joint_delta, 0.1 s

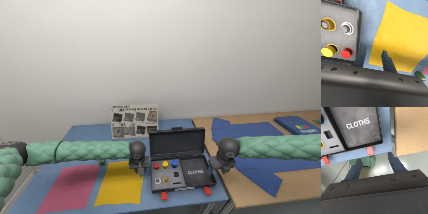R joints 93 65 -123 134 -112 67 -115, 503 -295 183, 0 0 -100, 13 -99 0, 70. L joints 61 47 -93 125 59 -81 87, 537 130 109, 0 0 -100, -11 99 -1, 41. Torso joints 858. Base. Camera 151 1 836, 83 2 -55, 2 -100 0

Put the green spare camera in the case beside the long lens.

R500501500499500500499500 L508550502503514519451504 B500500500
